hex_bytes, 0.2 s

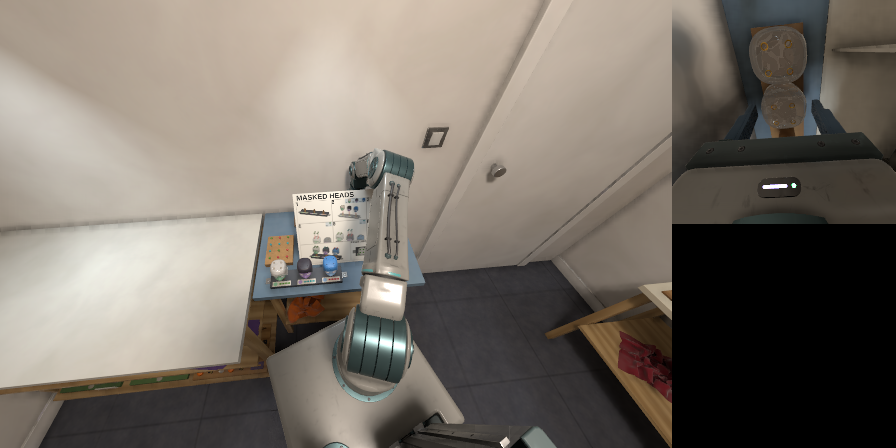R 95 761 759, 0 100 0, 12 0 -99, 78. Camera 816, 0 75 66, 100 0 0

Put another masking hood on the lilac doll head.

7FB80684480080080049F
